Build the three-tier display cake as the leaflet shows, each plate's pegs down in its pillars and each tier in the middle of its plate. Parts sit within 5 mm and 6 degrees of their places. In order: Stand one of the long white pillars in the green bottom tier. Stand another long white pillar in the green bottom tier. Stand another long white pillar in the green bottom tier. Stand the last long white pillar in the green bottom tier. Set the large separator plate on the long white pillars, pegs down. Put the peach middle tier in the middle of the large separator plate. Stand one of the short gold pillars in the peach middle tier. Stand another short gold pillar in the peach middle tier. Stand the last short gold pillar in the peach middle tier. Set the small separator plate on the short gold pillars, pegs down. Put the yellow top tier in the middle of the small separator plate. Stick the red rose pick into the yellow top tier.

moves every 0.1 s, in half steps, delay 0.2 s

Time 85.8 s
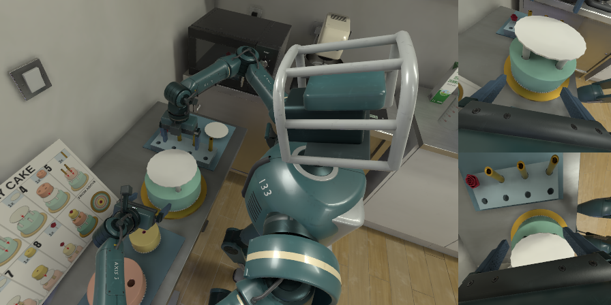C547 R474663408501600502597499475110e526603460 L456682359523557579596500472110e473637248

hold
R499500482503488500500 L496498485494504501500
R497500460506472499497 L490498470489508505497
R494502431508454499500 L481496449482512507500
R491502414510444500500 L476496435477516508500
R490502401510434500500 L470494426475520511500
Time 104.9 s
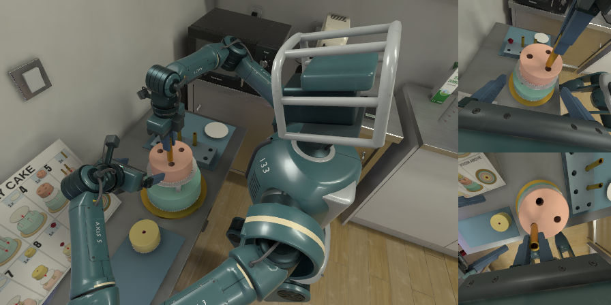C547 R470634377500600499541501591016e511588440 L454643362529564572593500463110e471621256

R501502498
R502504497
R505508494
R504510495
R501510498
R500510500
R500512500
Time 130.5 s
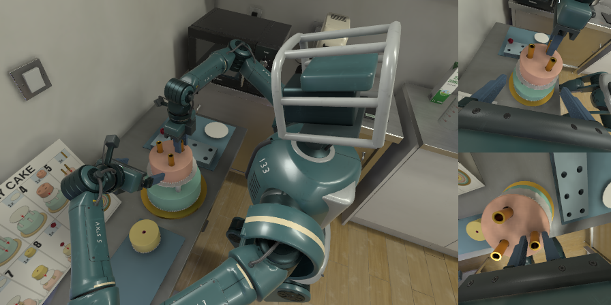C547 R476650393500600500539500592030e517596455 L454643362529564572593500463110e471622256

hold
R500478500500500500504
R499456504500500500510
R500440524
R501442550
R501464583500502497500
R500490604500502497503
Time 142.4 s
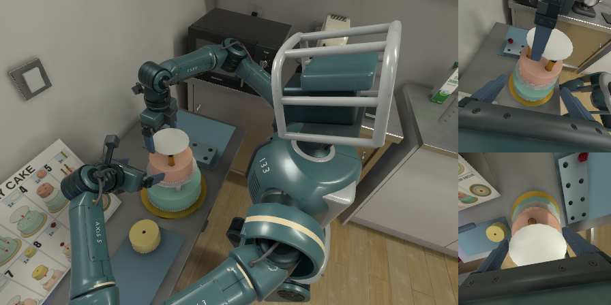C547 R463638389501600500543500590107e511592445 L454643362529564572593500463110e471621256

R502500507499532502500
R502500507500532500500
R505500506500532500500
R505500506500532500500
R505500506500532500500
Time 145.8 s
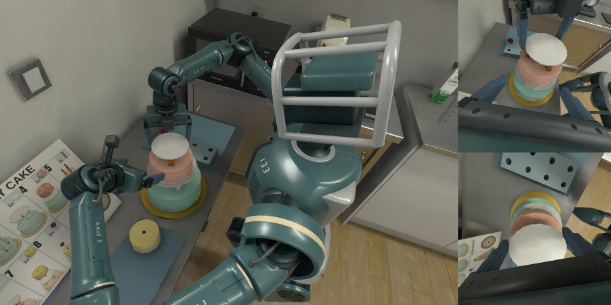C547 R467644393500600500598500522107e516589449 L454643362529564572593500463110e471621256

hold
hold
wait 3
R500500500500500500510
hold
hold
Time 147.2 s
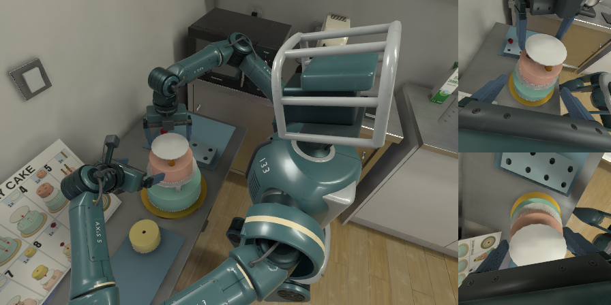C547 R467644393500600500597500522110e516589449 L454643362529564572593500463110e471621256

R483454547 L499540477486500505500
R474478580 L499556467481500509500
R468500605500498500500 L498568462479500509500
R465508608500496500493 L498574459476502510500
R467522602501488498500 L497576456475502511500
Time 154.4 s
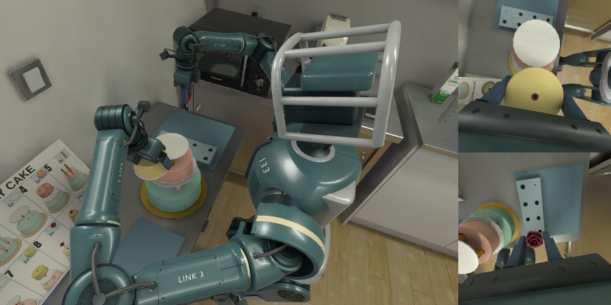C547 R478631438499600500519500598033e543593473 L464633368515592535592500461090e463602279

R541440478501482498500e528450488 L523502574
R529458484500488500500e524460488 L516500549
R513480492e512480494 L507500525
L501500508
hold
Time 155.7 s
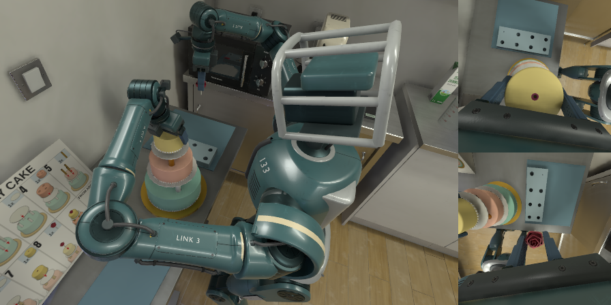C547 R489616433499600500503500600033e549584471 L470634388514592536592501461090e461600295

L499510502
L500510500
L500510500
L500512500
L500512500
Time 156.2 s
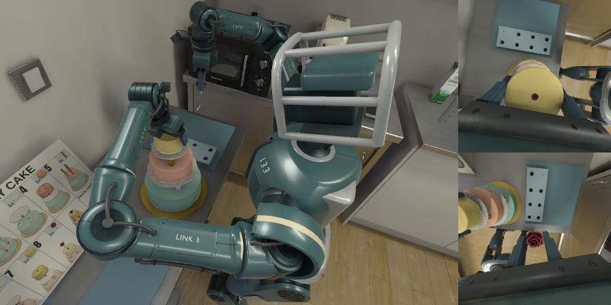C547 R489616433499600500503500600033e549584471 L469637389514592536592501461090e461601296

L500510500
L500500500
hold
hold
hold
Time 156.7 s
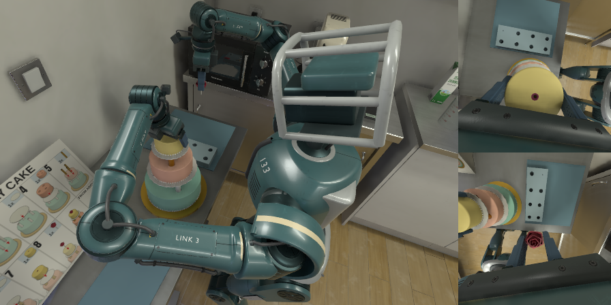C547 R489616433499600500503500600033e549584471 L469638389514592536592500461090e461602296

hold
hold
L500500500500500500514
hold
hold
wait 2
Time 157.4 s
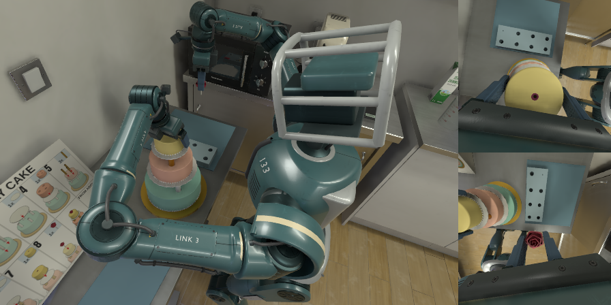C547 R489616433499600500503500600033e549584471 L469638389514592536592501461103e461602296

hold
L500496497500500500503
L498482493
R498500496 L492464484500500500506
R491500481 L485450469504500498500
R482500460 L475444452510500497500
R471498434 L464458434516500492500
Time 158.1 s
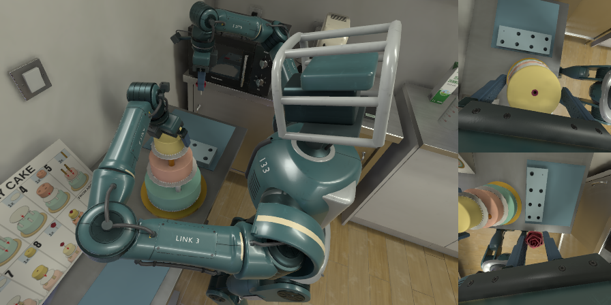C547 R489616432499600500503500600033e548583470 L468633387515592536592500461110e462599293

R464498417 L455474423521500491500
R457498407 L451484422523500489500
R456498404e439472438 L456484428523500489500
R458498402e441472432 L467488446519500491500
R456498404 L477492463511500495500
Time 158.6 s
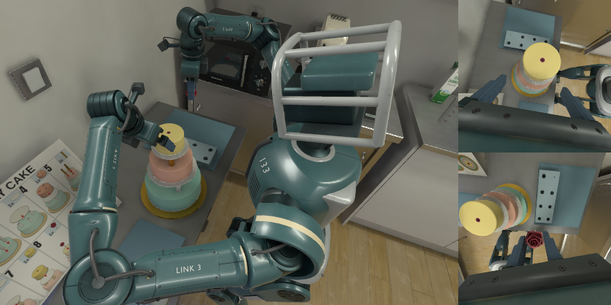C547 R480615413500600500503500600033e534578458 L458624369521584551592500462110e465606272

R457500407 L489496482504500498500
R463500416499500502500
R473504436 L502500501500500500500
R482506460
R492506484
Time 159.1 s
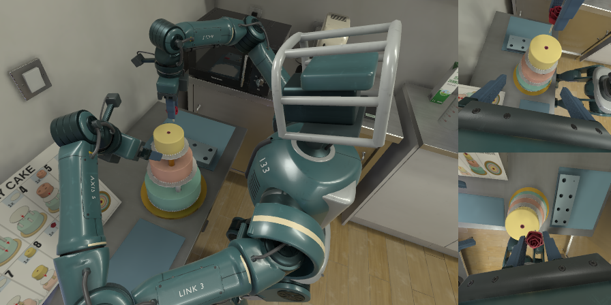C547 R471615391500600500503500600033e522574443 L454623362523579557592500462110e466609267

R498502496
R500500500
hold
hold
hold
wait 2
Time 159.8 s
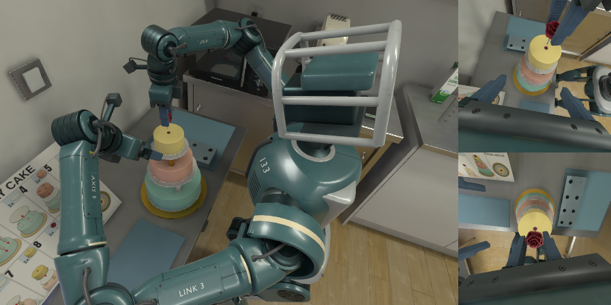C547 R468616386499600500503500600033e519574439 L454623363523579557592500462110e466609267

R503504500
R503508500
R503512500
R500512500
R500512500
R500512500
R500512500
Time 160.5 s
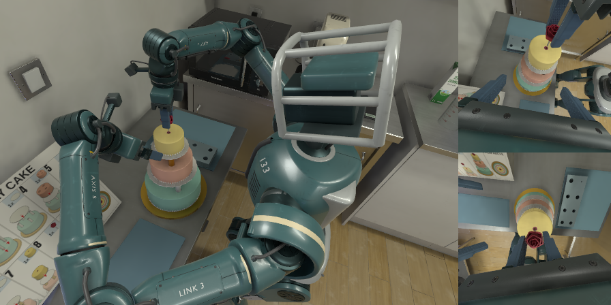C547 R469618386500600500503500600033e519575440 L454623363523579557592500462110e466609267

R500512500
R500512500
R500512500
R500512500
R500512500
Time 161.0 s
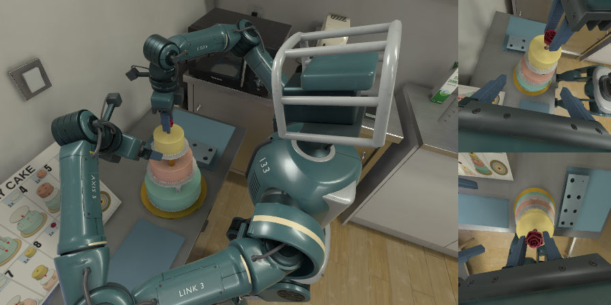C547 R469621386500600500503500600033e519576441 L454623363523579557592500462110e466609267

R500512500
R500510500
R500512500
R500512500
R499512502
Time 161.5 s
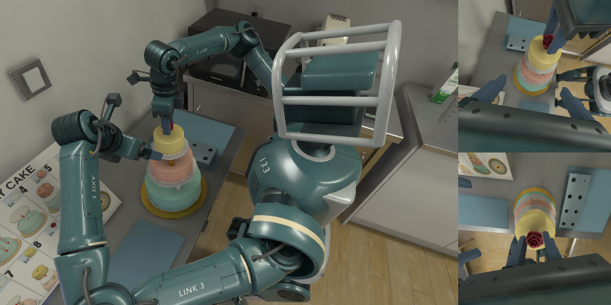C547 R469624386499600500503500600033e518577441 L454623363523579557592500462110e466609267

R500498500
hold
hold
hold
hold
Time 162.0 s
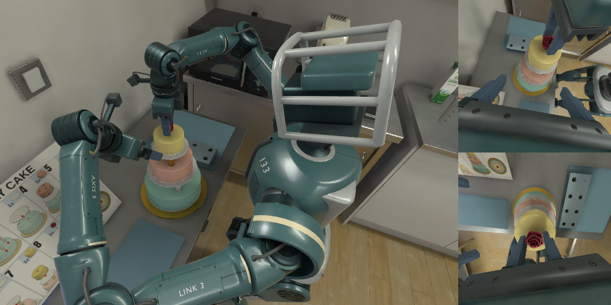C547 R469624386500600500503500600033e518577441 L454623363523579557592500462110e466609267

hold
R500500500500500500519
hold
hold
hold
hold
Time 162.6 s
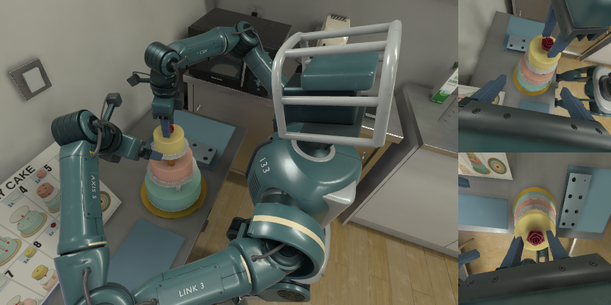C547 R469624386500600500503500600052e518577441 L454623363523579557592500462110e466609267

hold
R500494500500500500503
R500474500
R500454503500500500505
R505438516500500503500
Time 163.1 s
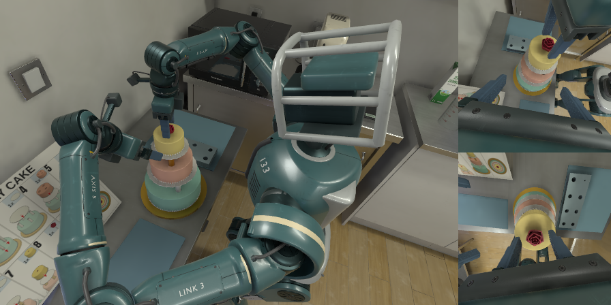C547 R469624386500600500503500600055e518577441 L454623363523579557592500462110e466609267

R510440540501500506500
R520468574500500510500
R528498597499500514500
R531514610501500516500
R531514607501500516500
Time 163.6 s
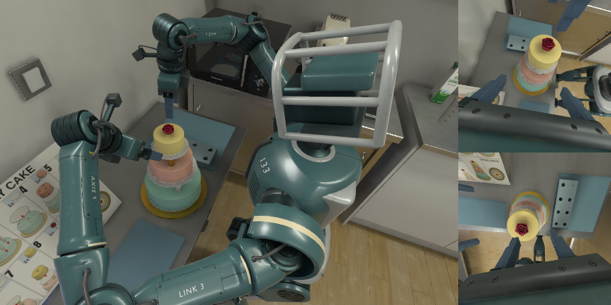C547 R472612396494600500503500600060e524574446 L454623362523579557592500462110e466609267

R529514603502498514500e577530574
R526512593501500513500e572530560
R521510573500500510500e557526544
R515508548501500506500
R505504524
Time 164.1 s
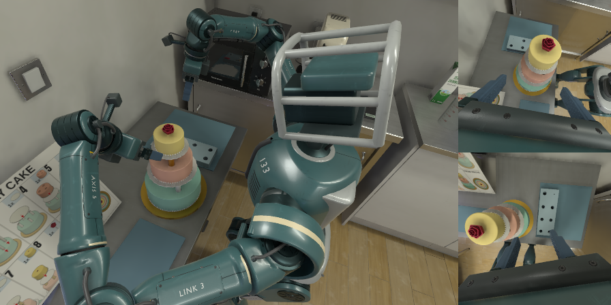C547 R479616423480598500503501600060e543581467 L454623363523579557592500462110e466609267

hold
hold
hold
hold
hold
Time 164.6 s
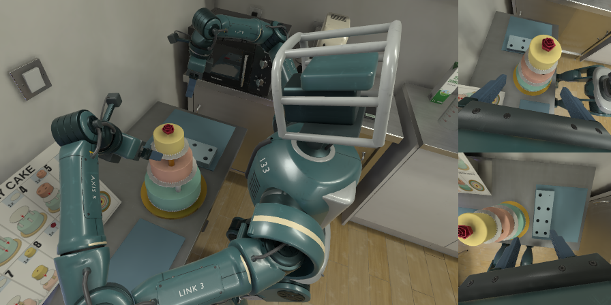C547 R480617427479598501503500600060e548584471 L454623363523579557592500462110e466609267

hold
hold
hold
hold
hold
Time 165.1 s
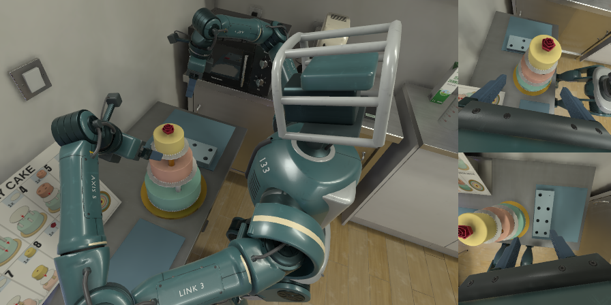C547 R480617427479598501503500600060e548584471 L454623363523579557592500462110e466609267

hold
hold
hold
hold
hold
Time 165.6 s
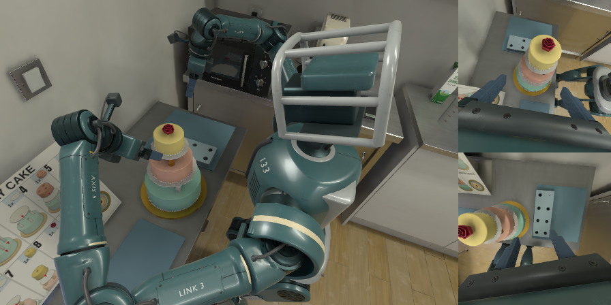C547 R480617427479598501503500600060e548584471 L454623363523579557592500462110e466609267

done
